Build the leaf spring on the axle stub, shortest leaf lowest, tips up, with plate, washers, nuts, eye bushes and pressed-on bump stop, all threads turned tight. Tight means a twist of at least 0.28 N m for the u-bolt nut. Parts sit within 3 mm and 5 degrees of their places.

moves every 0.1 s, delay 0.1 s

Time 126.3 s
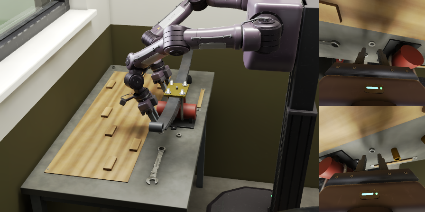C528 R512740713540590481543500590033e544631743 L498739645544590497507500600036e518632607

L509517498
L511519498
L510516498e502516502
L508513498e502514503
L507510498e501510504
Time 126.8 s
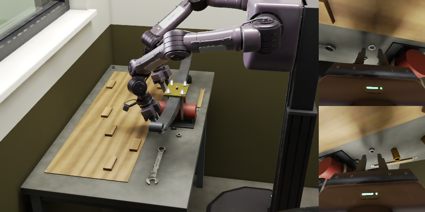C528 R512740713540590481543500590033e544631743 L502747645544590497507500600036e518637607

Le501507503
hold
L502501500500500500464
hold
hold
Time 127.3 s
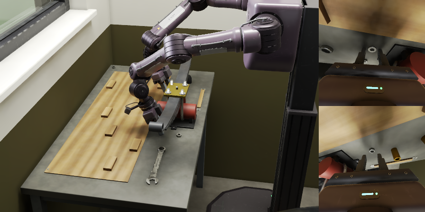C528 R512740713540590481543500590033e544631743 L503749644543590497507500600036e519640606

hold
hold
hold
hold
hold
L499491499
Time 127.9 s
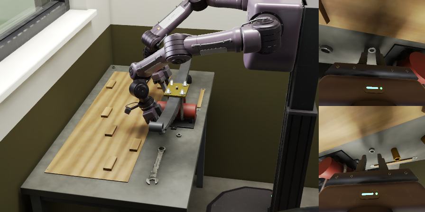C528 R512740713540590481543500590033e544631743 L503749645543590497507500600023e519640607

L496481499
L492472501
L492467505
L494461513
L498457520
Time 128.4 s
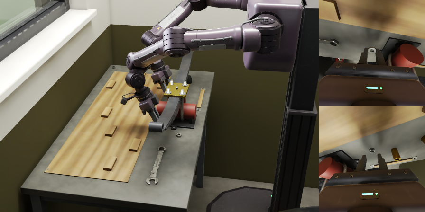C528 R512740713540590481543500590033e544631743 L499737646543590497507500600023e518633606

L501455524e502472519
L502454525e503470521
L503454526e507471524
L507456527e509471524
L515463530e510474522
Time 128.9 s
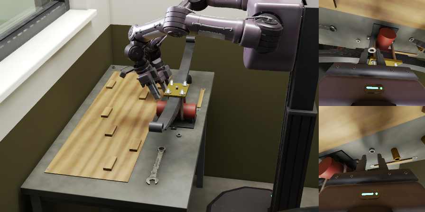C528 R512740713540590481543500590033e544631743 L499712660543590497507500600023e519617613

L523471533e509482519
L530483535
L531492533
L525500525
L516505515
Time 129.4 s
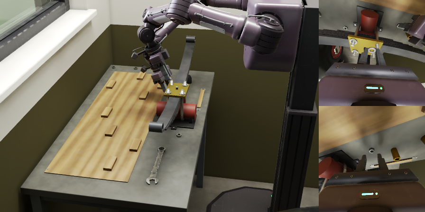C528 R512740713540590481543500590033e544631743 L511701679543590496508500600023e522609622

L508505506
hold
hold
hold
hold
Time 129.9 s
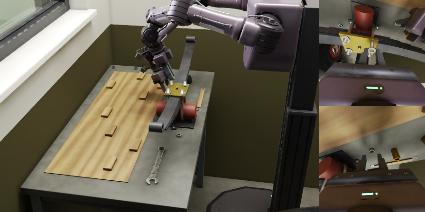C528 R512740713540590481543500590033e544631743 L514703682543590497507500600023e523611624

hold
L501499498
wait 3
L501501498
L501503498
L502505498
L502505499
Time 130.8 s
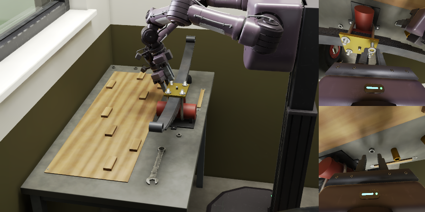C528 R512740713540590481543500590033e544631743 L514704682543590497507500600023e523611624

L501505499
L501505499
L501505498
L501505498
L501505498
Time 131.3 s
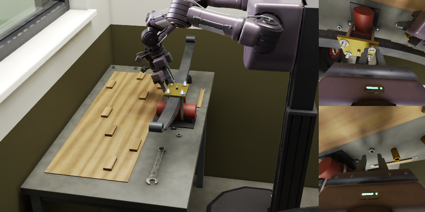C528 R512740713540590481543500590033e544631743 L514707682543590497507500600023e522613624

L502505499
L502505499
L501504499
hold
hold
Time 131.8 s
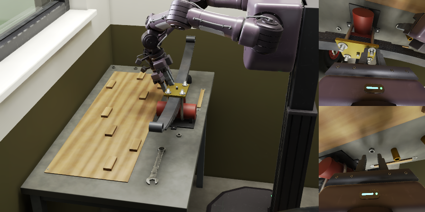C528 R512740713540590481543500590033e544631743 L513710682543590497507500600023e522615625

L502499498
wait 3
L501499498500500500513
hold
hold
L502500499
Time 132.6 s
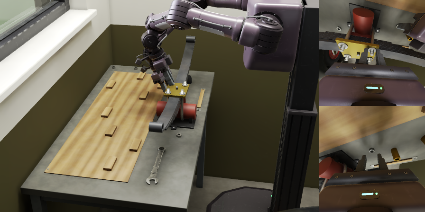C528 R512740713540590481543500590033e544631743 L513710682543590497507500600027e522615625

hold
hold
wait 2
L501487497
R502500499500499500500 L501475492500498501500
R505504497500496501500 L499476476500493502500
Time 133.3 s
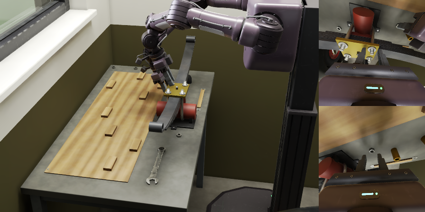C528 R512740713540590481543500590033e544631743 L514708682544590496507500600036e522614624

R508510496500493501500e496513493 L498484459500487503496
R509516494500494500500e498518492 L496488450500485503500
R510519494500497500500 L495490448500485503500
R509516497 L496492450500485503500
R507510499 L497491452499485503500
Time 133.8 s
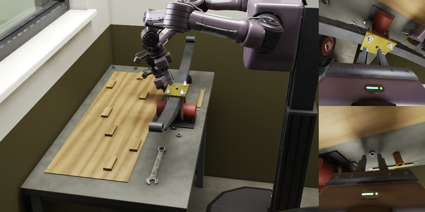C528 R515747711541590484535501594033e544636741 L512699661538592505485500599032e519609594

R504505499500500500500 L497491451499485503500e514495449
R502501500 L496491450499486503500e518494453
L495491449498486503500e522490457
L495492449498486503500e524492461
L496491450498486503500e526498461
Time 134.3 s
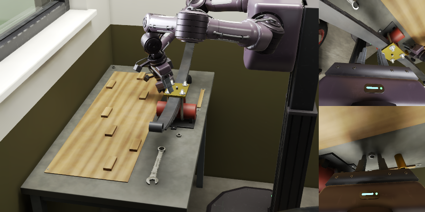C528 R517749711541590484535500594033e544638741 L510694634530595514458500591032e529606565

L496491450498485503500e527504463
L496491452498485503500e527507467
L496492455498486503500e526505473
L497494464498489502500e520505481
L498495475498492501500
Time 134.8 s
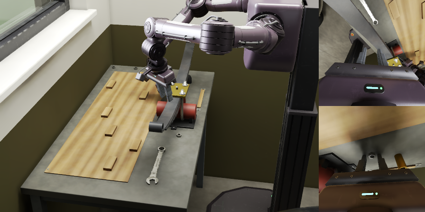C528 R517749711541590485535500594033e544638741 L508690607520596518435499576032e546607544

L500497487498495501500
hold
hold
R502500500500500500467
hold
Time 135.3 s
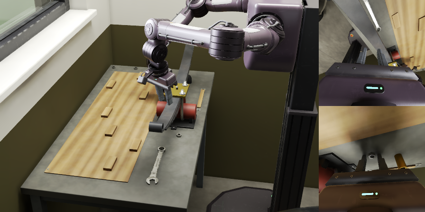C528 R517749711541590485535500594033e544638741 L507689600517597517429500570032e551609540

hold
hold
hold
hold
hold
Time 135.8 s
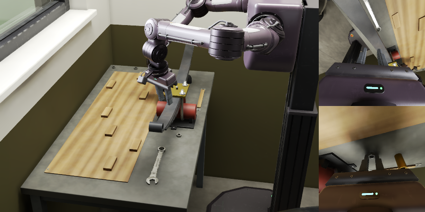C528 R517749711541590485535500594018e544638741 L507689600517597517429500570032e551609540

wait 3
L501499502
hold
L501499502
hold
hold
R499491502
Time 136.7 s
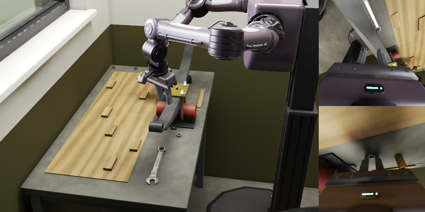C528 R517749711541590485535500594018e544638741 L507689600517597517429500570032e551609540

R496480503500499500500
R492472504500496500500
R492470504500491500500
R494472503500481500500
R497475501500472500500
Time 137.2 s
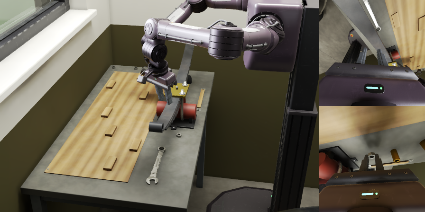C528 R514739712542590488528500596018e543631740 L507689600517597517429500570032e551609540

R498476500500469500500
R499477500500468500500
R500478500501467500500
R499478500501468500500
R499478498500468500500
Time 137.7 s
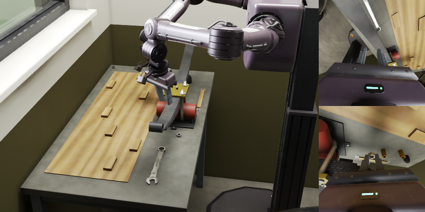C528 R512726712542590513471500596018e539619728 L507689600517597517429500570032e551609540

R499478496500468500500e501473477
R499479494500468500500e502474477
R499479492500468500500
R499479490500468500500
R499479489500468500500
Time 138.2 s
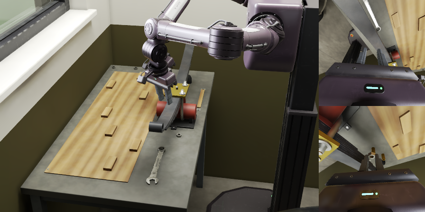C528 R510715709527590535421500561018e541604718 L507689600517597517429500570032e551609540

R500481487500468500500e506483492
R501482484500468500500e506486495
R501484482500468500500
R502486480500468500500
R503489477500468500500
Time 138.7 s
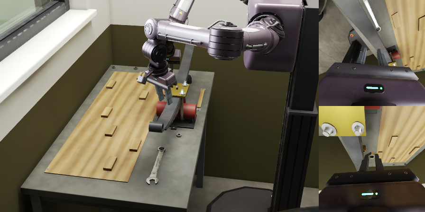C528 R510705701502590544400500504018e545592713 L507689600517597517429500570032e550609540

R504492475500469500500e504493496
R505495474500469500500e502497499
R505498476500471500500
R504503481500478500500
R503506487499486500500
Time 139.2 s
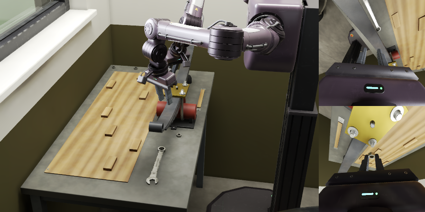C528 R512701687477590538415500447018e549586710 L507689600517597517429500570032e550609540

R502505494499493500500
hold
hold
R502499501
hold
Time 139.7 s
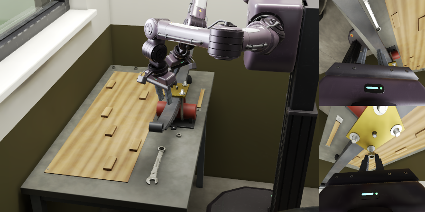C528 R512703683472590533423500436018e549587709 L507689600517597517429500570032e550609540

hold
R501500501
R501503501
R501505501
R501505501500500501500
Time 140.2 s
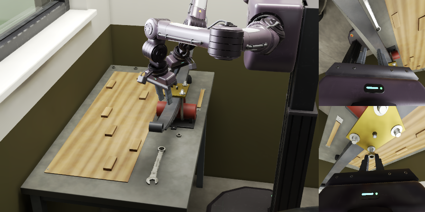C528 R512704683472590533423500436018e548587709 L507689600517597517429500570032e550609540

R501505501
R502505501
R502507501e495509501
R502509501e494511502
R501500501e501499499
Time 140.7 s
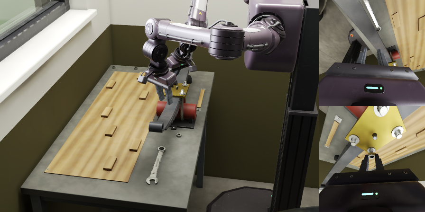C528 R512705683470589534423499436018e547589708 L507689600517597517429500570032e550609541

R501500501499500499500e502497498
hold
hold
hold
hold
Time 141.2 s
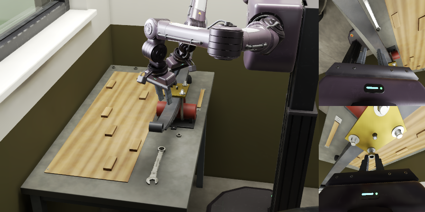C528 R512705683471590534423499436018e548588708 L507689600517597517429500570032e550609541

R502499500
R502501500
R502502500
R502502500
R502502500
R502503500
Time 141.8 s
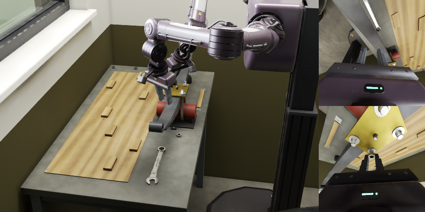C528 R512706683471589534423499436018e547589707 L507689600517597517429500570032e550609540

hold
R502501500
R502501500
R502502500
hold
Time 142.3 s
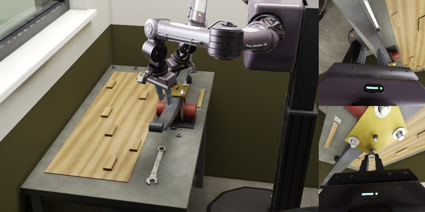C528 R512707684471589534423499436018e547589707 L507689600517597517429500570032e550609540

R502501499
R502502499
hold
hold
R502503500
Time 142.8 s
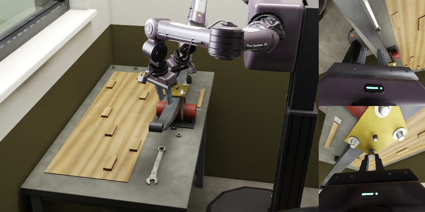C528 R512707684471589534423499436018e547590707 L507689600517597517429500570032e550609540

hold
hold
R502502501
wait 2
R502503500
hold
R501502501
hold
R502503501
R503503502
hold
R503502501
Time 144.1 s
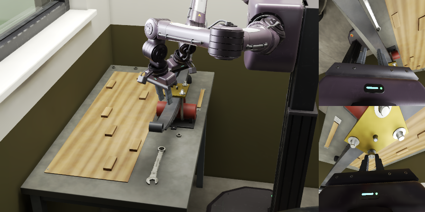C528 R512707684471589534423499436018e547590707 L507689600517597517429500570032e550609541

R503502500
R504502500
R503503500
R503503499
R502502499
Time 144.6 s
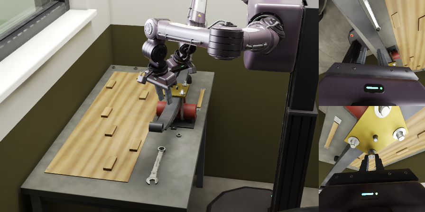C528 R512707684471589534423499436018e547590707 L507689600517597517429500570032e550609540

hold
R501503499
R501503499499500499500
R500503500
R500502500
R500502501
hold
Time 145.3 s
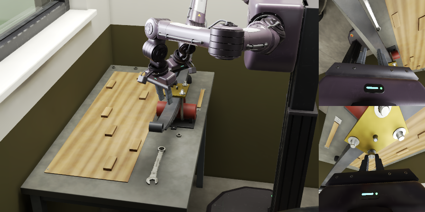C528 R512707684472590534423500436018e547590707 L507689600517597517429500570032e550609541

R500503502
R500503503
R501502503
R502502503
R502503504
R503503504
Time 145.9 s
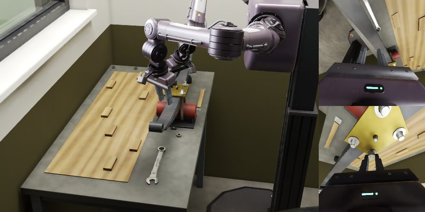C528 R512707684472590534423500436018e547590708 L507689600517597517429500570032e550609541

R504502503500500500500
R505502503
R505503503
R506503502
hold
R507502501
R507503500
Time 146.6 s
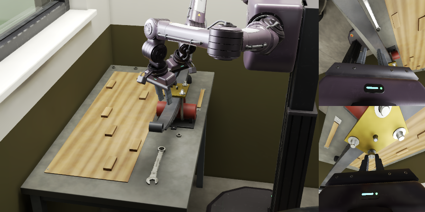C528 R512707684471590534423499436018e547589708 L507689600517597517429500570032e550609540

R506503499
R505503499
R503503499499499499500
R502503500
R501503500
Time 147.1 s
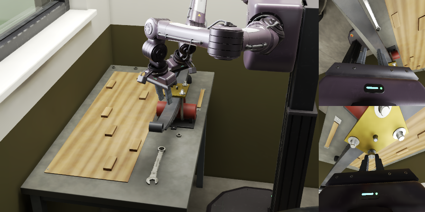C528 R512707684471589534423499436018e547590707 L507689600517597517429500570032e551609540

R500503501
hold
hold
R500502501
R499503501
R498503500
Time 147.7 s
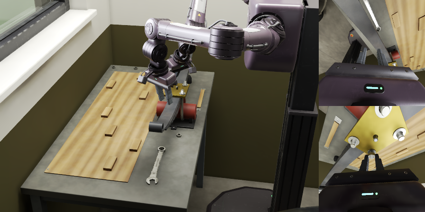C528 R512707684471590534423500436018e547590708 L507689600517597517429500570032e550609541

R498502500
R497502501
R495502501
R494502501
R495502502500500501500
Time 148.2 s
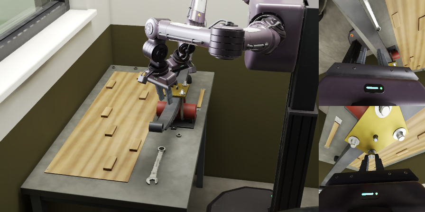C528 R512707684472590533423500436018e547590708 L507689600517597517429500570032e550609541

R497503502
R499500501500500500500
hold
hold
hold
